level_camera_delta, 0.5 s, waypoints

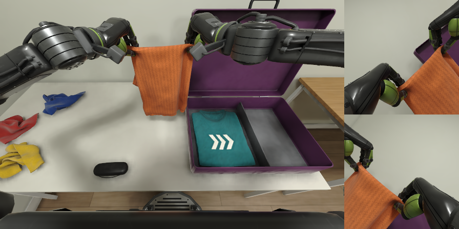R 56 193 443, -26 76 60, -33 -65 69, 1, tips 21 31 123, 22 49 125, 3 45 124, -12 47 121, -28 49 109. L -123 203 441, 24 77 59, -28 64 -72, 4, tips 13 -28 123, 21 -47 125, 5 -47 126, -13 -48 122, -28 -49 110. Base. Head 0 52. Camera 675, 0 79 62, 100 0 0

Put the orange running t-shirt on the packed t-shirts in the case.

R502500500500500500499t499534484i497477488m502492495r500500500l501501500 L501500500499500500496t507463484i498519490m500511493r500501499l500500500 B485364507 E499500
